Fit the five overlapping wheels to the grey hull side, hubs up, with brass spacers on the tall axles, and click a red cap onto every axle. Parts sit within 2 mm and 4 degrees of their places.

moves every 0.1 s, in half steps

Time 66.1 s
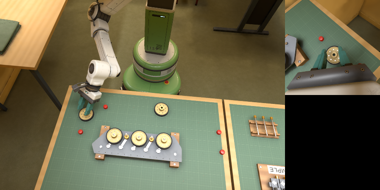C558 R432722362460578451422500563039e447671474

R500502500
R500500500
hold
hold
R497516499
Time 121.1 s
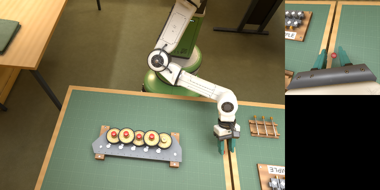C558 R596724315514578438403499477039e521675404

R498506501
R498502501
hold
hold
R500516500
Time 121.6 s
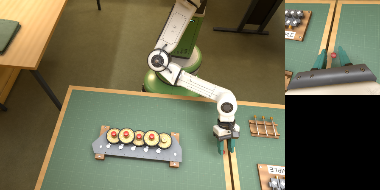C558 R596725315514577438403499477039e522675404

R500530500e510514511
R501532502e511514513
R500522500e506508508
R500512500
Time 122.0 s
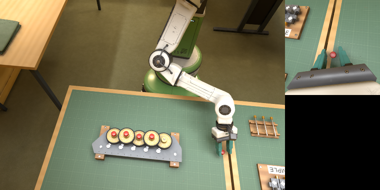C558 R596731315514577438403500477039e523678406

hold
hold
hold
R500500500500498500461
hold
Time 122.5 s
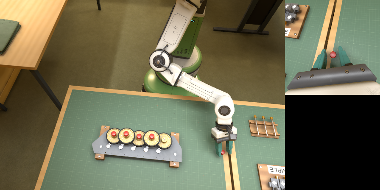C558 R596731315515577438403499476039e524678406

hold
hold
hold
hold
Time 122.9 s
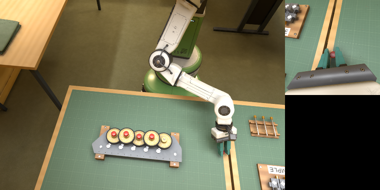C558 R596731315515577438403499476021e523678406

hold
hold
R498486501500502500500
R496464502
R477450503500506500500
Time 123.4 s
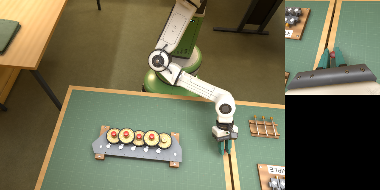C558 R595727315514577438403500477021e522677406

R445448505500514500500
R420452509500518500500e458494532
R410458512500520500500e457496539
R407466511500520500500e457494539
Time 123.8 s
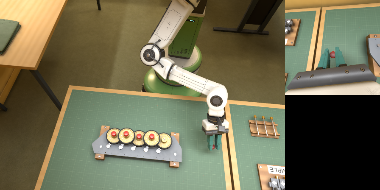C558 R578717317506577437400500491021e514675411

R405470512500520500500e460492540
R403472513500520500500e460490540
R402474513500520500500e462490541
R401478512500520500500e466490539
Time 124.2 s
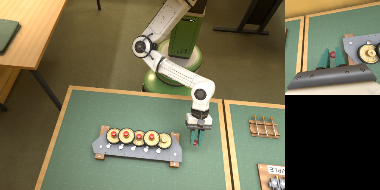C558 R557711320497577436400500505021e505673421

R403480511500520500500e468488538
R402482513501520502500e471488539
R402484513501520502500e473488540
R410492512500520500500e478492536
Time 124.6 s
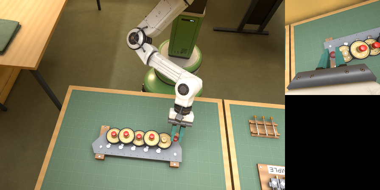C558 R535708323487577438402500520021e498671429

R424504509500516500500e486496530
R450512507500510500500
R478516504500506500500
R496514502
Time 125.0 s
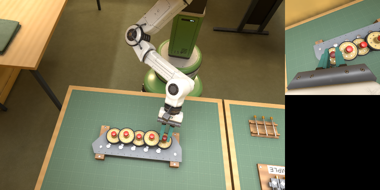C558 R527710324483577439404500527021e497671434

hold
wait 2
R500502500
R500506500
R500512500
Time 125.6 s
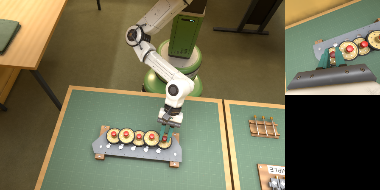C558 R527711324483577439404500527021e497671435

R501514502
R501512502
R500510500
hold
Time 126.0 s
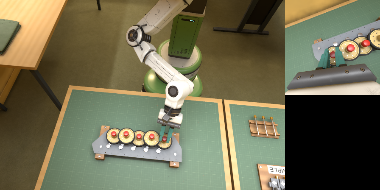C558 R527714324483577439404500527021e498672435

hold
R500502500502500499518
hold
hold
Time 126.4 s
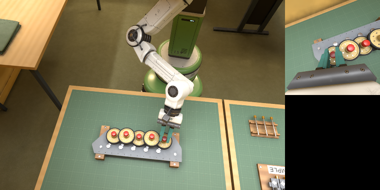C558 R527714324483577439404500527022e498672435

hold
hold
hold
R500496500
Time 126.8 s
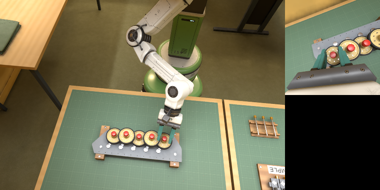C558 R527714324483578439404500527039e498672435

R500480500
R500466500
R500472500
hold
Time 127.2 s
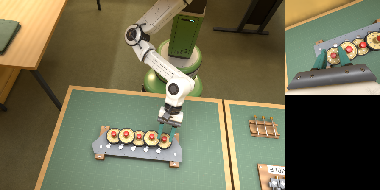C558 R527709324483578439404500527039e496670434

hold
hold
R500500500500500500461
hold
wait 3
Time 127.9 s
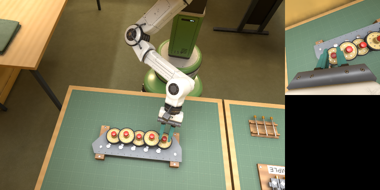C558 R527709324483578439404500527022e496670434

hold
hold
hold
R500502500
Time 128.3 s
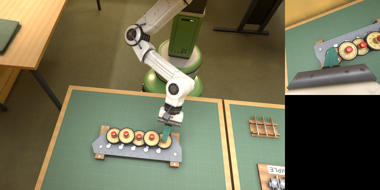C558 R527709324483578439404500527000e496670434

R500510500
R500516500
R500520500
R500522500
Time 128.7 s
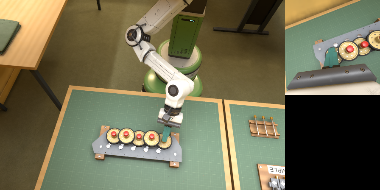C558 R527711324483577439404500527000e497671434

R501528502e511512504
R501530502e511512504
Re507508501
R500532500506500499500
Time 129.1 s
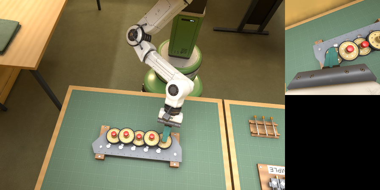C558 R527712324483576438404500527000e498672435

hold
hold
R500508500
R498486501
R486464503504506498500
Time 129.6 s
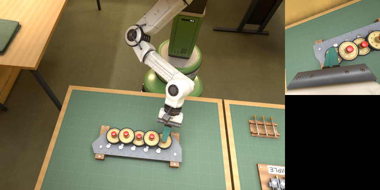C558 R526710324483578439404500527000e497671434

R469448504500510500500
R449468505500512500500e489490510
R434492506500512500500
R446508505500508500500
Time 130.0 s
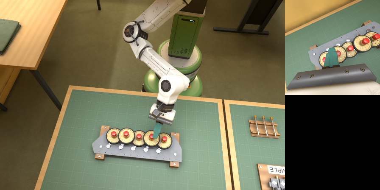C558 R515705325478578441407500536000e494668436

R470516502
R489522501
R496524502
R501524502
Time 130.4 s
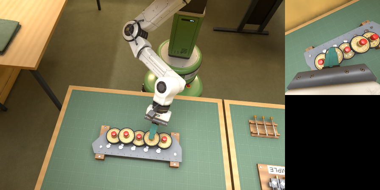C558 R512707325477577440407500536000e494668438

R501532502
R501532502
R500532500504502500500
hold
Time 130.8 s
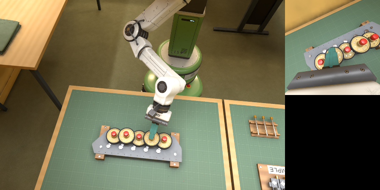C558 R512708325476576439407500536000e494669439

hold
R492502502505502497500
R479480502505506497500e489488496
R442480505503512501500e488488508
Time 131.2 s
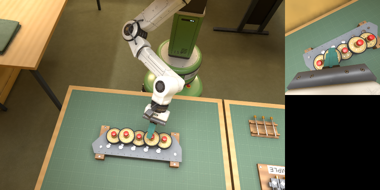C558 R509705325475577441408500539000e493668439

R420498509500514500500e489490519
R437524507500510500500e498500519
R475536504500506500500
R496534502
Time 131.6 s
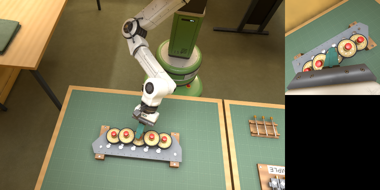C558 R499711327471577443411500545000e493668442

R498526501
R500524500
R500532500
R501532502
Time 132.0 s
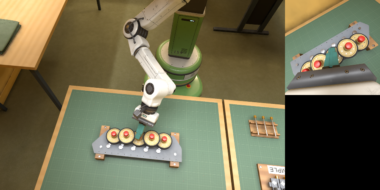C558 R498712327471576442411500545000e494669442

hold
hold
hold
R500508500
R497486499
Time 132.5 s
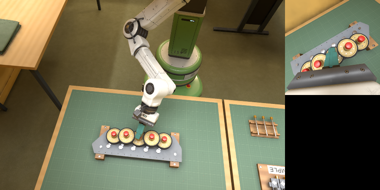C558 R498712327471576442411500545000e493669442

R485464501503506501500e489486492
R470448504500510500500e487484497
R449468505500510500500e487484506
R435492508500510500500
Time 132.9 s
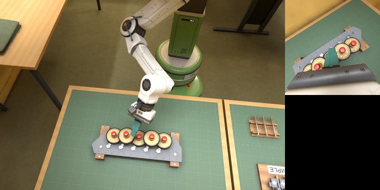C558 R492704327468577445414500550000e491666442

R449508505
R470518504500504500500
R487522502
R496522502
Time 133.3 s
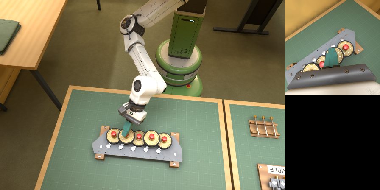C558 R484707328466577446415500553000e490665444

R501524502
R500532500
R501532502
hold
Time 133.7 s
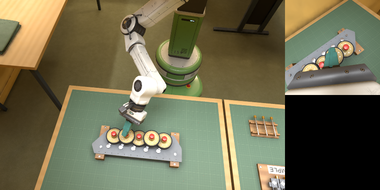C558 R484708328465575444415500553000e491666444

hold
R492502502
R479480502504502498500e491490496
R442480505503506501500e506508504
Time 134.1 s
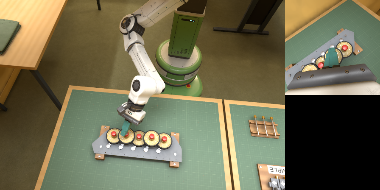C558 R482706328465576445416500554000e490665444

R421498508501508502500e509512509
R439524508e508508507
R473536505498502501500
R496534500
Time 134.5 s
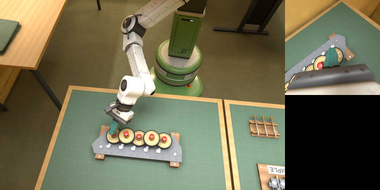C558 R470710330463576447418500557000e492668446

R500526500500502500500
R501524502
R503532501
hold
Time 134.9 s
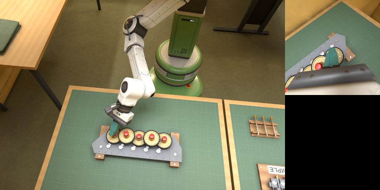C558 R470712329462575446418500557000e493669446

hold
R503504501504500498540
R504476504505500497540
R513444518504500498540e484484513
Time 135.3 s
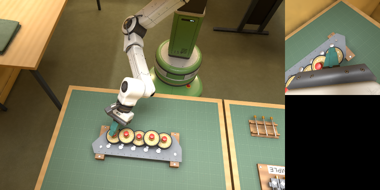C558 R470710330462576447418500557000e492668446

R525422537500500500540e488488529
R539430555500500500540e494494546
R546444564500500500540e501500551
R543458559500500500540e505502545
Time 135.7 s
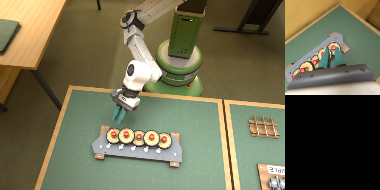C558 R478696340462576446418500557024e491667455

R533468548502500499537e504502534
R522480531
R513488518
hold
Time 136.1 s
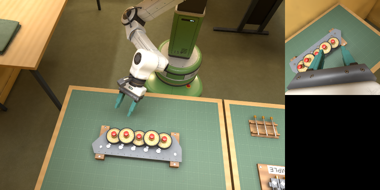C558 R483691348463576447418500557060e491667460

hold
hold
hold
hold
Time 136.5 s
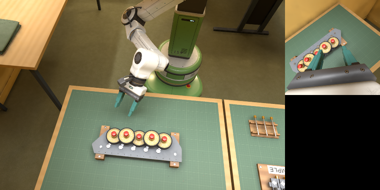C558 R483691348463576447418500557061e491667460

hold
hold
hold
hold
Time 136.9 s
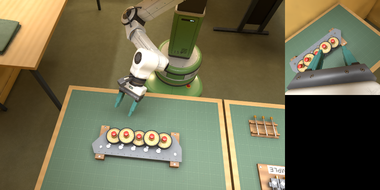C558 R483691348463576447418500557061e491667460

done
